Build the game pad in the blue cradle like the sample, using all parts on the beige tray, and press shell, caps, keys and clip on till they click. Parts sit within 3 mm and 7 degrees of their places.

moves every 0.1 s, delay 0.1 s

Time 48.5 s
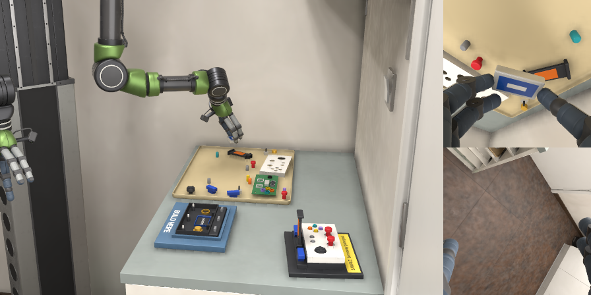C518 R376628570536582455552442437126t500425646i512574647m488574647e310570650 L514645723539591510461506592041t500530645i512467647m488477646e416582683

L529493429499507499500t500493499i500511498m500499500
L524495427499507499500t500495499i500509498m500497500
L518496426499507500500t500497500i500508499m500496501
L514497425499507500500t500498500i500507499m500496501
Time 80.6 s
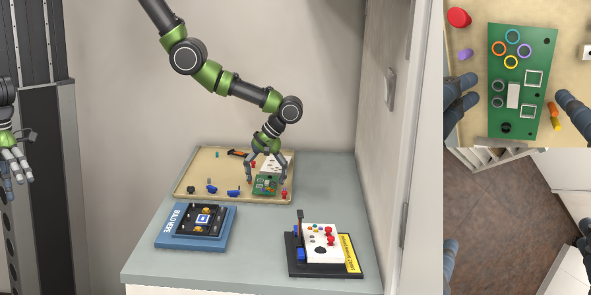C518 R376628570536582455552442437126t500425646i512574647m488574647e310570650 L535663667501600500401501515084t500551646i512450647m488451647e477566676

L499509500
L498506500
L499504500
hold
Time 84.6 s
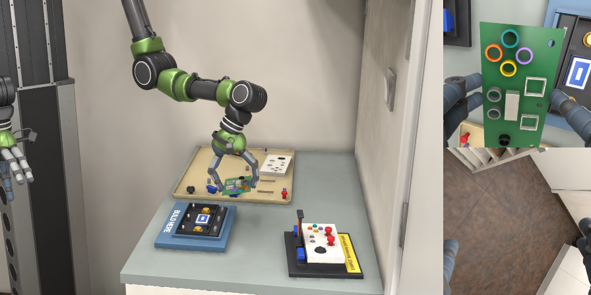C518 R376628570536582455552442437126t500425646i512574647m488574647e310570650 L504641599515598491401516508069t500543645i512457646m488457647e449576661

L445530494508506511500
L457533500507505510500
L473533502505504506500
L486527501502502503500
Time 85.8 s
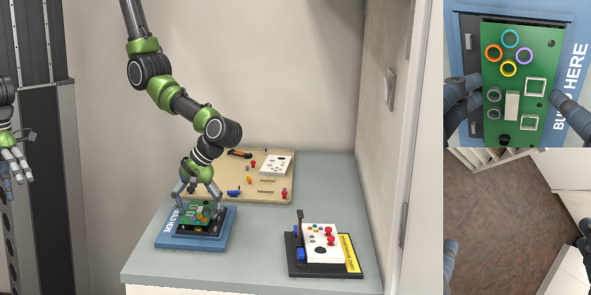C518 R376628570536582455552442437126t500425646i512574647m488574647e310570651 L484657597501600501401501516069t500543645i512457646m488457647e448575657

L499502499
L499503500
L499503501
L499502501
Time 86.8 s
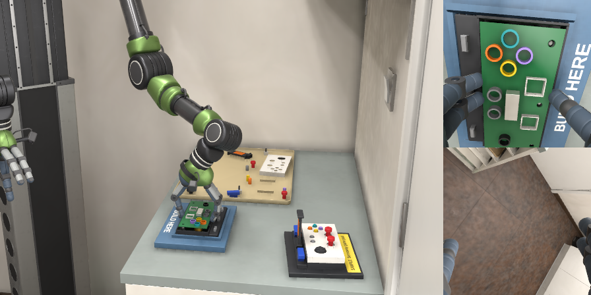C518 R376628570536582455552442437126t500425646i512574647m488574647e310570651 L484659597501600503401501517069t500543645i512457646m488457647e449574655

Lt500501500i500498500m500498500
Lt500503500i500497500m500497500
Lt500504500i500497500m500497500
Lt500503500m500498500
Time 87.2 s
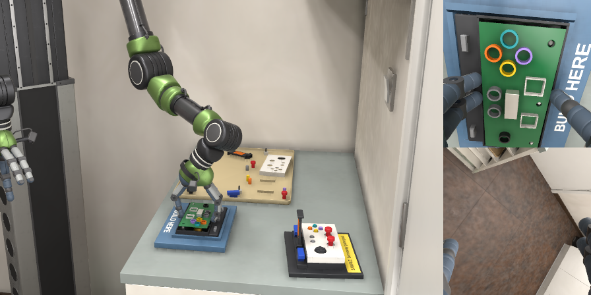C518 R376628570536582455552442437126t500425646i512574647m488574647e310570651 L484659597501600503401500517075t500546645i512454647m488454647e449574655

Li500499500m500499500
Lt500501500
L499498500t500501500
L499494500
L499488500
L499481500
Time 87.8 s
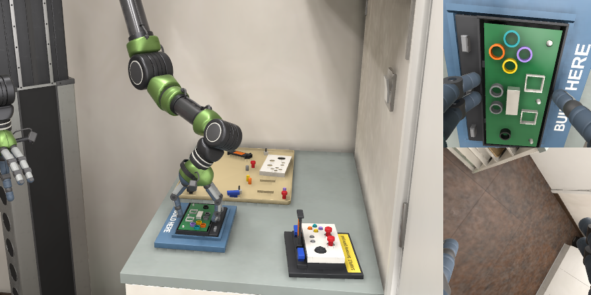C518 R376628570536582455552442437126t500425646i512574647m488574647e310570651 L484658597501600503401500516078t500548645i512453647m488453647e449574656

L499481501
L499487501
hold
hold
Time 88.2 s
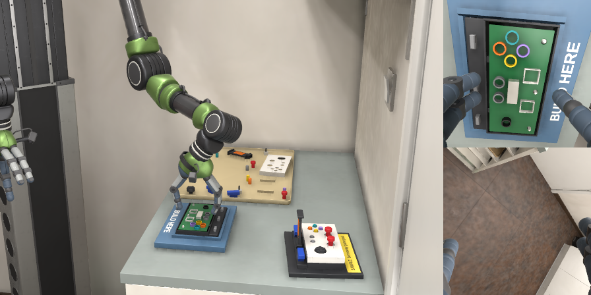C518 R376628570536582455552442437126t500425646i512574647m488574647e310570651 L483653597501600503401501516078t500548645i512453647m488453647e448575657

L500499500
hold
L502498501499501499500t500496500i500504500m500503499
L514495503496502497500t500488500i500512500m500511499
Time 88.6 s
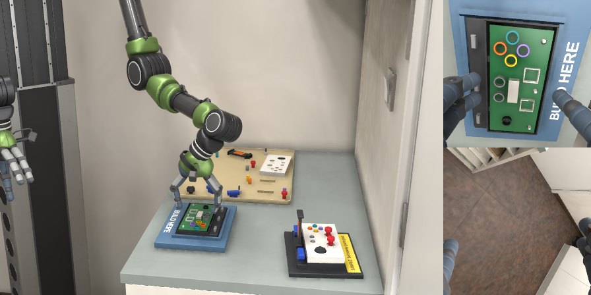C518 R376628570536582455552442437126t500425646i512574647m488574647e310570651 L484652597501600503401501517077t500547645i512453647m488454647e448575657

L529491505492504494500t500488500m500511500
L547490509488506491500t500488500i500512500m500512500
L560492513485508488500t500488500i500512500m500512500
L567494519484511486500t500488500i500512500m500512500
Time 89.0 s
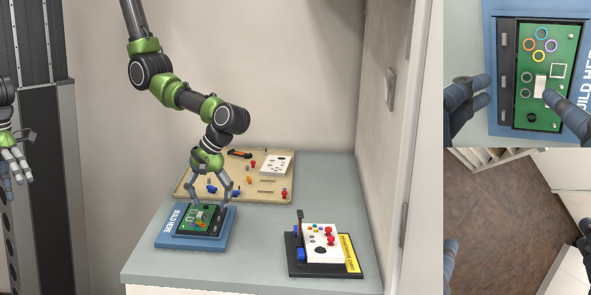C518 R376628570536582455552442437126t500425646i512574647m488574647e310570651 L498650598510599490403512522049t500533646i512467647m488467647e450575660

L570495525485513484500t500488500i500512500m500512500
L569495532487515483500t500489500i500512500m500512500
L567495537490516482500t500495499i500504499m500504499
L564495543492517482500t500484494i500513496m500512496
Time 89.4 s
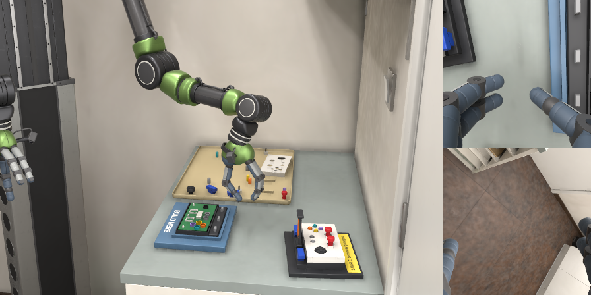C518 R376628570536582455552442437126t500425646i512574647m488574647e310570651 L522648607524592470412534534024t500520645i512480647m488479647e454575665

L560495549494518482500t500498499i500503499m500502499
L555496555497520482500t500488496i500510497m500510497
L550496559499521482500t500505503i500498502m500498502
L544497564502522483500t500497500i500503500m500502500
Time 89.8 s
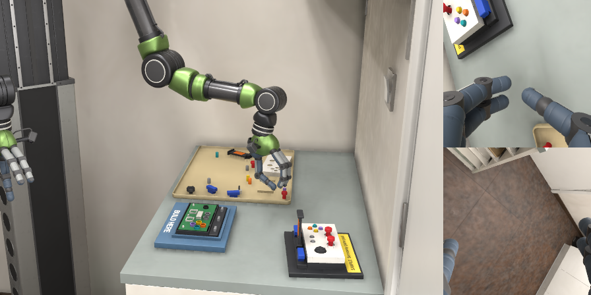C518 R376628570536582455552442437126t500425646i512574647m488574647e310570651 L543647625534584458431553550008t500511642i512487644m488486644e458575671

L538498568505522485500t500507503i500496502m500496502
L531500572507523486500i500497501
L525501574509523488500
L518503576511523490500m500499501
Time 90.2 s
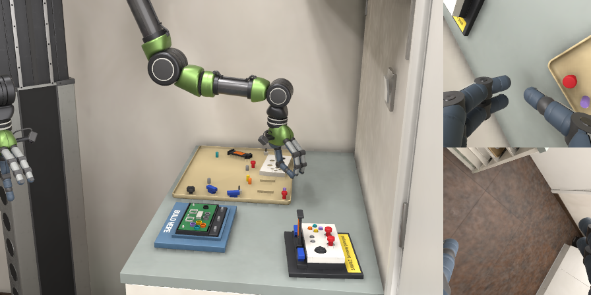C518 R377628570536582455552442437126t500425646i512574647m488574647e310570650 L556647648535581453457559569017t500517645i512484646m488483646e460575678

L512503577512522492500
L506504577513522493500
L502505577514522495500
L497506577515521497500
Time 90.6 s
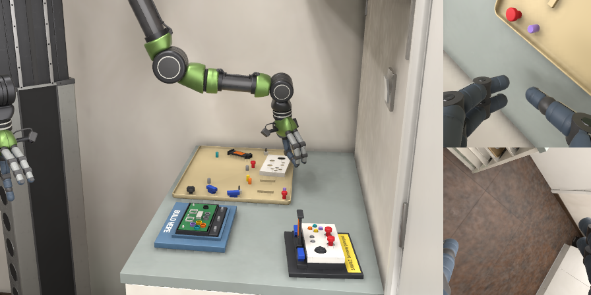C518 R377628570536582455552442437126t500425646i512574647m488574647e310570650 L560648675530584456483550585018t500518645i512483646m488483647e461575685

L493506577516520499500
L488507576516520500500
L485506575517519501500
L482506574517519503500
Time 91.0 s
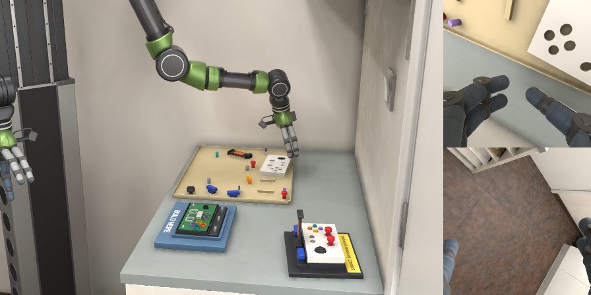C518 R377628570536582455552442437126t500425646i512574647m488574647e310570650 L557651702521592466505534594018t500518645i512483646m488483647e461575691

L479506573517518504500
L477507572516517506500
L475507570516516507500
L475507566515515507500
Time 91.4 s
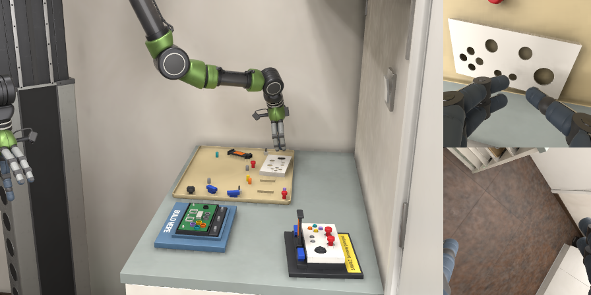C518 R376628570536582455552442437126t500425646i512574647m488574647e310570650 L550654728510598481524517596018t500518645i512483646m488483647e461574696

L475507560514514507500
L478509549512511506500
L482510537509508505500
L488508521506505504500
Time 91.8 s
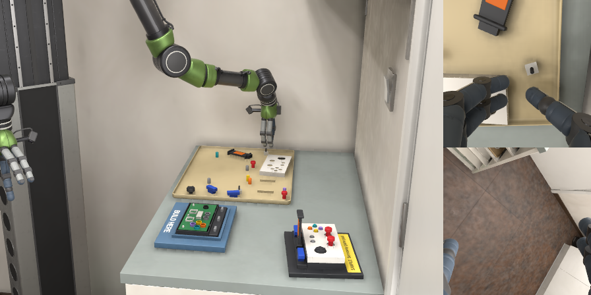C518 R376628570536582455552442437126t500425646i512574647m488574647e310570650 L542657746500600494536505593018t500518645i512483646m488483647e461574700

hold
hold
L499499500
hold
hold
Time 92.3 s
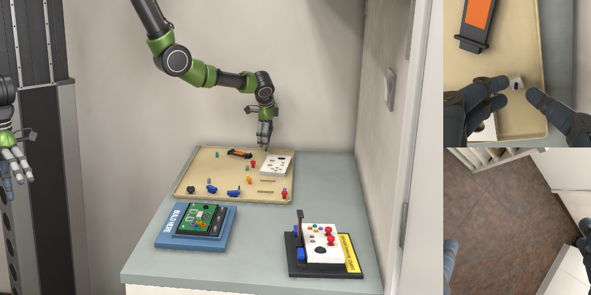C518 R376628570536582455552442437126t500425646i512574647m488574647e310570650 L541658749498600497538504592018t500518645i512483646m488483647e461574701

hold
hold
hold
L499498499
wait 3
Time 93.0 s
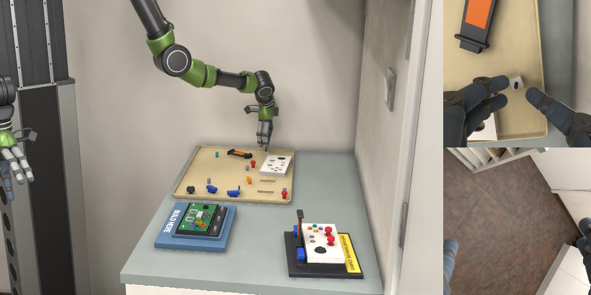C518 R376628570536582455552442437126t500425646i512574647m488574647e310570650 L541658749498600497538504592018t500518645i512483646m488483647e461574701

L497502500
L495504500500499499500
L495507500
L497509499
L498512499
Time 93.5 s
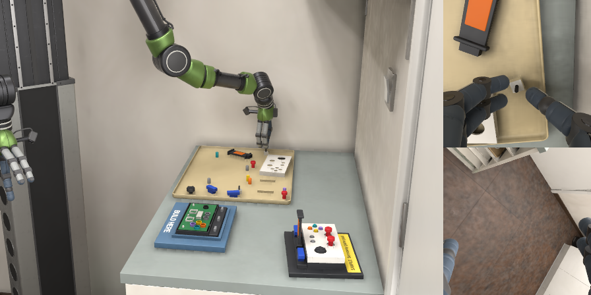C518 R376628570536582455552442437126t500425646i512574647m488574647e310570650 L540660749499600497538504593018t500518645i512483646m488483647e460574701

L499514499
L499512500500500500500
L499509500
L499505500
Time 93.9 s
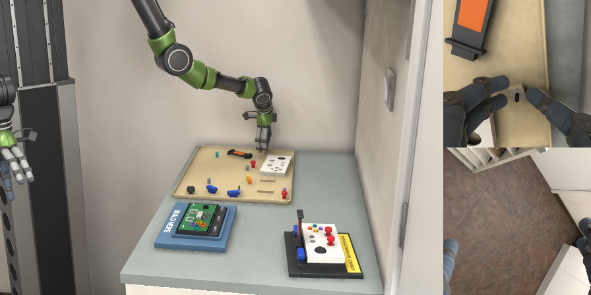C518 R376628570536582455552442437126t500425646i512574647m488574647e310570650 L540665749499600497538504593018t500518645i512483646m488483647e463573702

hold
hold
L499499499
hold
hold
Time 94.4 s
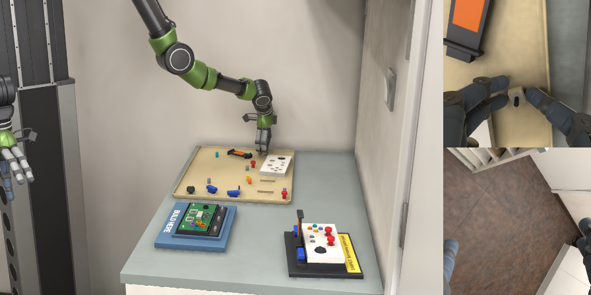C518 R376628570536582455552442437126t500425646i512574647m488574647e310570650 L540666748499600497538504593018t500518645i512483646m488483647e463572702

Lt500496500i500504500m500504500
L499499500
Lm500504500
hold
Lm500503499
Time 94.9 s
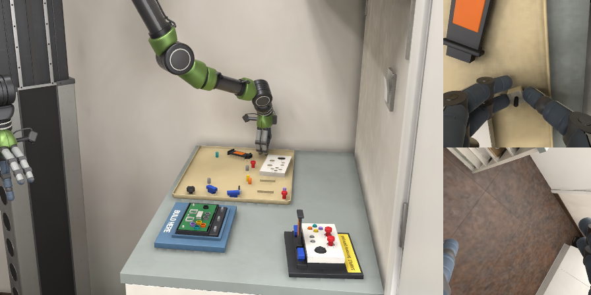C518 R376628570536582455552442437126t500425646i512574647m488574647e310570650 L540666749499600497538504593012t500515645i512487646m488486647e463572702

Lt500498500m500504499
Lt500497500m500505499
Lt500496500m500506498
hold
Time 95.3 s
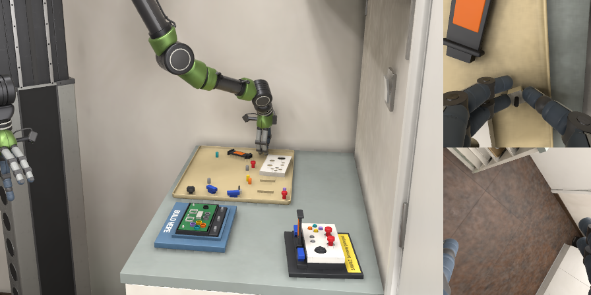C518 R376628570536582455552442437126t500425646i512574647m488574647e310570650 L540666749499600497538504593010t500514646i512487646m488487647e463572702

Lt500496499m500506498
hold
hold
L499488500
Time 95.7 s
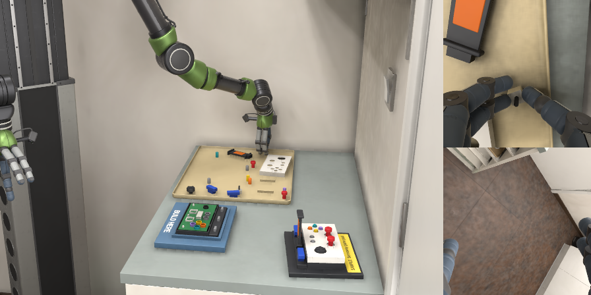C518 R376628570536582455552442437126t500425646i512574647m488574647e310570650 L540666749499600497538504593010t500514646i512487646m488487647e463572702

L498476498
L494469489
L489469476500501500500
L482474460500502500500
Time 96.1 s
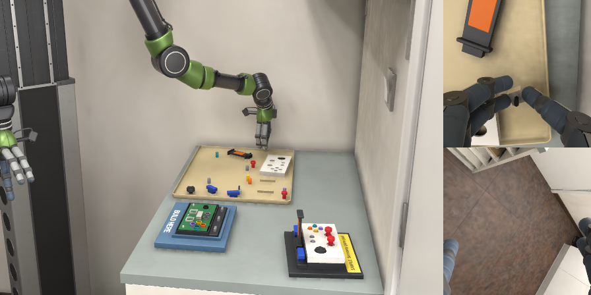C518 R377628570536582455552442437126t500425646i512574647m488574647e310570650 L538657746499600497538503593010t500514646i512487646m488487647e456576698

L478478446500503500500
L473483437500503500500
L471487432500503500500
L470490430500504500500
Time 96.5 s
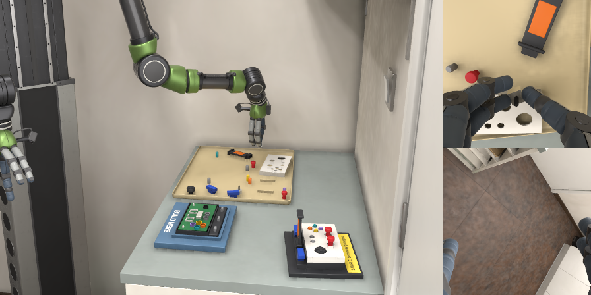C518 R376628570536582455552442437126t500425646i512574647m488574647e310570650 L530651726499600498541503591010t500514646i512487646m488487647e441581689

L470492429499504500500
L470493429499504501500
L470495429499503501500
L470496429500503500500
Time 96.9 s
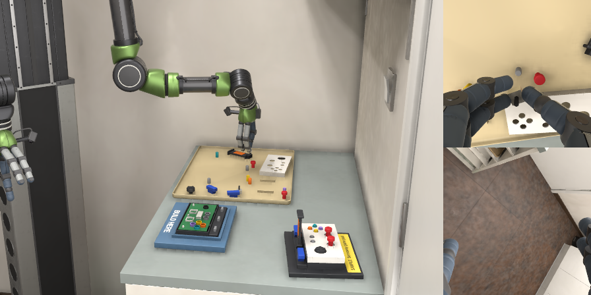C518 R376628570536582455552442437126t500425646i512574647m488574647e310570650 L520648701499600498545503589010t500514646i512487646m488487647e427582685

L470497429500504500500
L470498428500504500500
L470499428499504500500
L470500428499504500500
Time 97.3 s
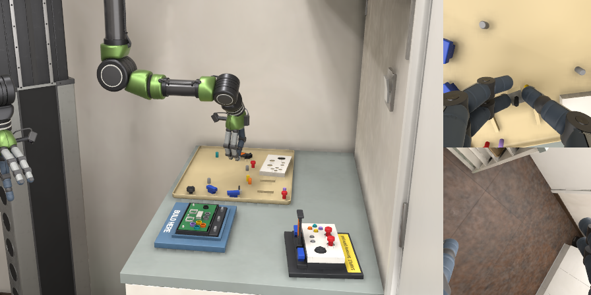C518 R376628570536582455552442437126t500425646i512574647m488574647e310570650 L509647677499600499549502587010t500514646i512487646m488487647e419582687

L470500428499504501500
L470501428499504501500
L471503428499504501500
L471504428
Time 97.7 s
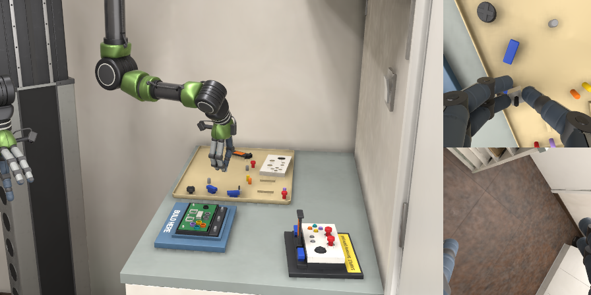C518 R376628570536582455552442437126t500425646i512574647m488574647e310570650 L498648652499600499553502585010t500514646i512487646m488487647e420582688

L471504428500503500500
L470506428500504500500
L471507429500504500500
L473509433499504501500
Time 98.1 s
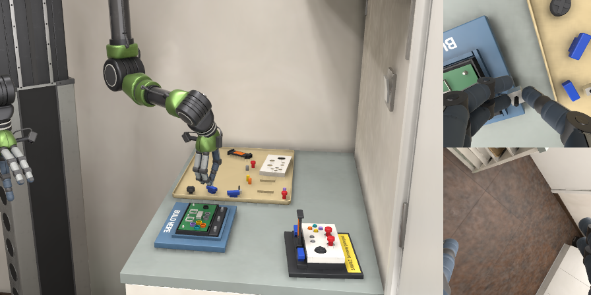C518 R376628570536582455552442437126t500425646i512574647m488574647e310570650 L488649628500600500557501582010t500514646i512487646m488487647e427582682

L475511439499503501500
L479514451499502501500
L484515463
L491511479
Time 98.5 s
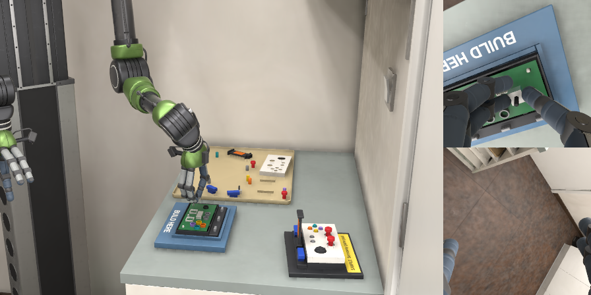C518 R376629570536582455552442437126t500425646i512574647m488574647e310570650 L480654610499600499559501581010t500514646i512487646m488487647e432581671

L496505490
hold
hold
hold
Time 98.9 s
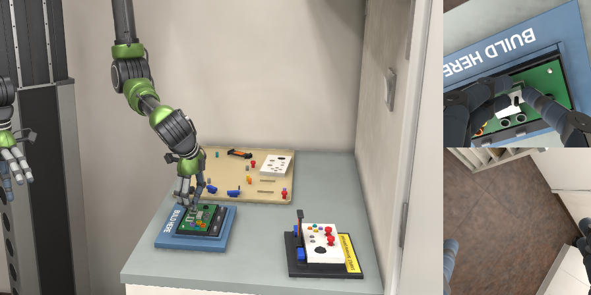C518 R376628570536582455552442437126t500425646i512574647m488574647e310570650 L479655607499600499559502581010t500514646i512487646m488487647e433580669

hold
hold
hold
L500500502
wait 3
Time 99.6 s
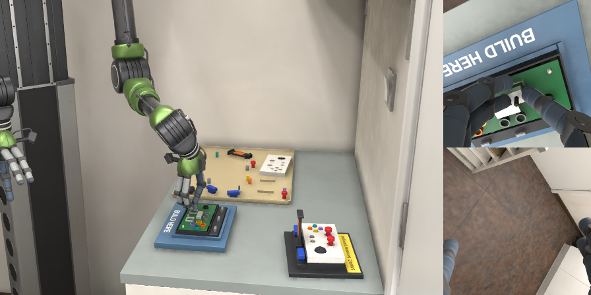C518 R376628570536582455552442437126t500425646i512574647m488574647e310570650 L479655608499600499559502581010t500514646i512487646m488487647e433581670

L500500501501501500500
L500501502
L499502501
L499503501
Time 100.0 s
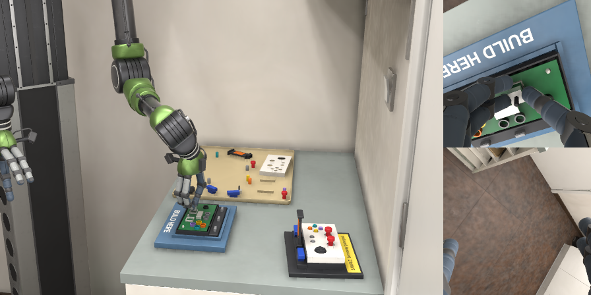C518 R376628570536582455552442437126t500425646i512574647m488574647e310570650 L480656608498600500560501580010t500514646i512487646m488487647e433580669

L499503501
L500502501
L500502501
L500502501
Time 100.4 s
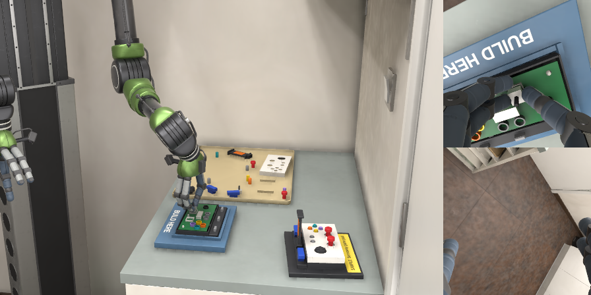C518 R376628570536582455552442437126t500425646i512574647m488574647e310570650 L480657608498600500560501580010t500514646i512487646m488487647e433580669

L499502501
hold
L499500500500501500500
hold
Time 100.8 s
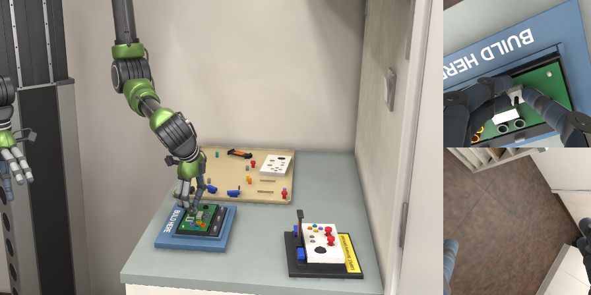C518 R376628570536582455552442437126t500425646i512574647m488574647e310570650 L479658608498600500560501580010t500514646i512487646m488487647e433580669

hold
hold
Lt500500499m500501500
Lt500499500m500501500
Lt500501500i500498500m500499500
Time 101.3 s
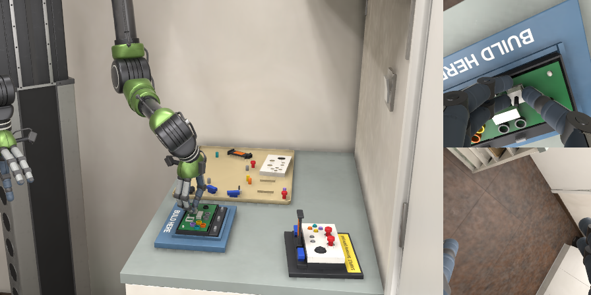C518 R376628570536582455552442437126t500425646i512574647m488574647e310570650 L479658608498600500560501580011t500514646i512487646m488486647e433580669

Lt500503500i500497500m500497500
Lt500504500i500495500m500496500
L500498501t500504500i500498500
L500495501i500499500m500498499
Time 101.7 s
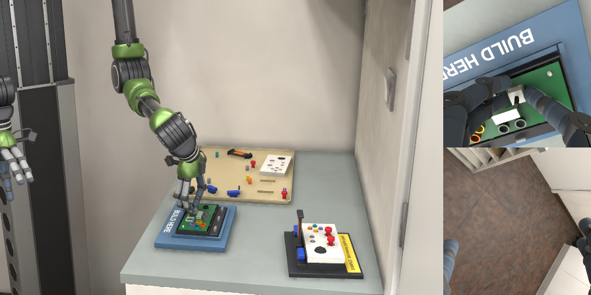C518 R376628570536582455552442437126t500425646i512574647m488574647e310570650 L479658608498600500560501580017t500517646i512484646m488483647e433580669

L500492501t500501499m500500499
L500485501
L500480501i500499500
L499484501
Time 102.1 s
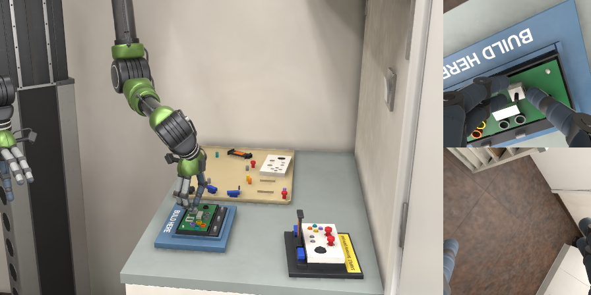C518 R376628570536582455552442437126t500425646i512574647m488574647e310570650 L480654608498600500560501580019t500519645i512483646m488483646e432581670

L499491501
hold
hold
hold
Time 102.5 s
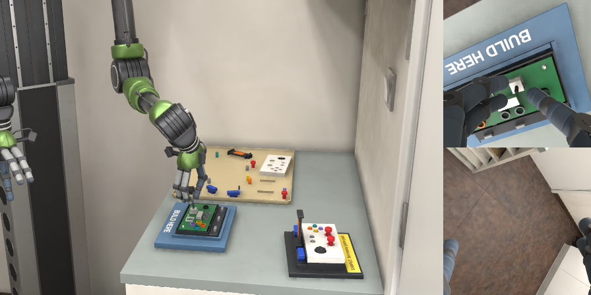C518 R376628570536582455552442437126t500425646i512574647m488574647e310570650 L479651608498600500560501580019t500519645i512483646m488483646e432581670

L505494502497492499500
L510489504494484499500
L517488506492475499500
L521491509490469499500
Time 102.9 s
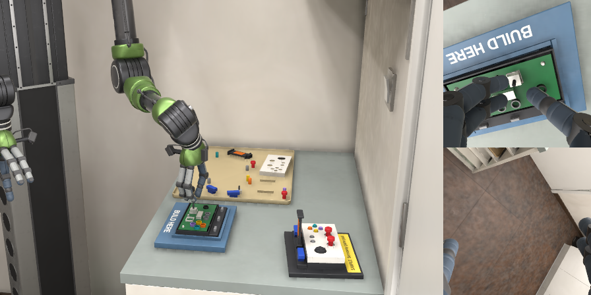C518 R376628570536582455552442437126t500425646i512574647m488574647e310570650 L482649609500600494547505588019t500519645i512482646m488483646e433581671

L526495511490464499500
L528498514490461499500
L529499517491459499500
L529500520491459498500
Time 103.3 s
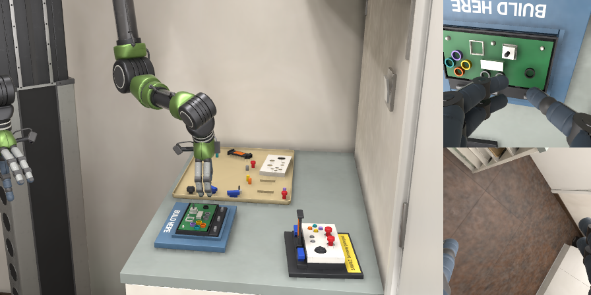C518 R376628570536582455552442437126t500425646i512574647m488574647e310570650 L492648612506598483505516599019t500519645i512482646m488483646e435581672

L529501522492458498500
L529502523493458498500
L529502526494458499500
L528503528495458499500
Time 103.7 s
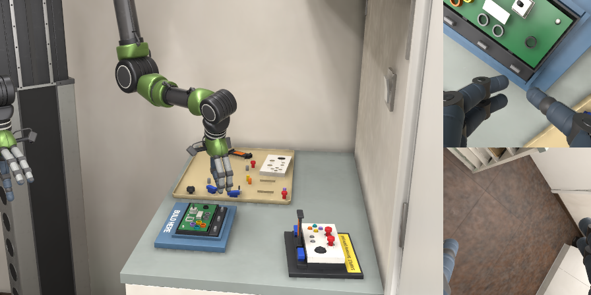C518 R376628570536582455552442437126t500425646i512574647m488574647e310570650 L503648620517597480457525587019t500519645i512482646m488483646e437581673

L526503530495458500500
L523504532496458500500
L520504535497458501500
L517505537499458503500
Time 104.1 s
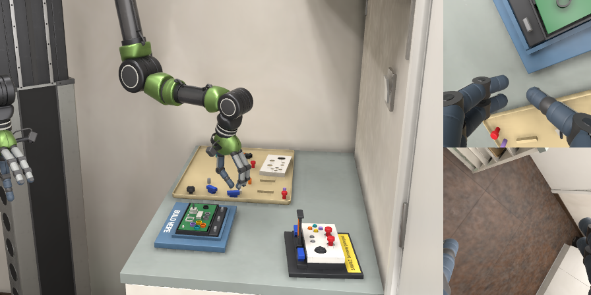C518 R376628570536582455552442437126t500425646i512574647m488574647e310570650 L512650630525596486421529554019t500519645i512482646m488483646e440580675

L513505538499458504500
L509506539500458505500
L505507539501459507500
L501508539501460508500
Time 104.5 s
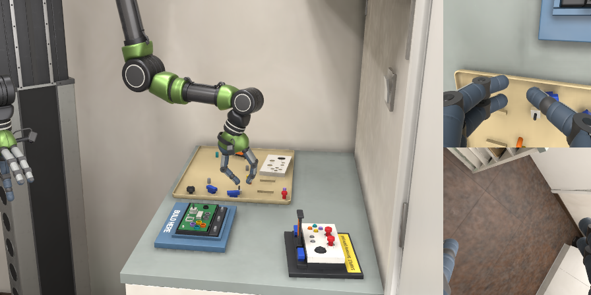C518 R376628570536582455552442437126t500425646i512574647m488574647e310570650 L516652644523597499403523508019t500519645i512482646m488483646e442580677

L497509537502462510500
L494510533502466510500
L491512527502473510500
L489513521502481509500
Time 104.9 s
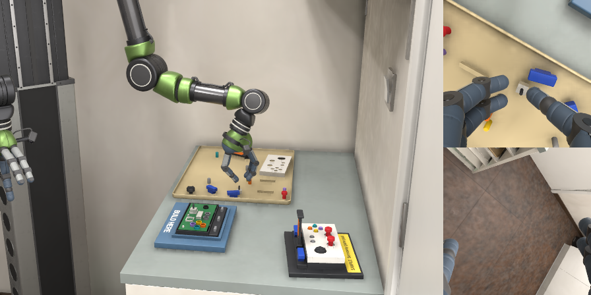C518 R376628570536582455552442437126t500425646i512574647m488574647e310570650 L515656656510599508406512468019t500519645i512482646m488483646e444580679

L491510513502489506500
L495505506501495503500
hold
hold
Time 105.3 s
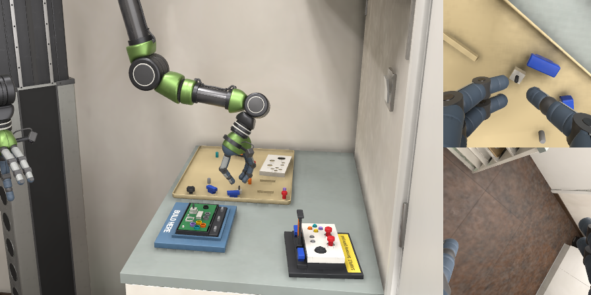C518 R376628570536582455552442437126t500425646i512574647m488574647e310570650 L512658659504599510409508459019t500519645i512482646m488483646e445580680

hold
L501505500
L502511501
L502515501
L500515502
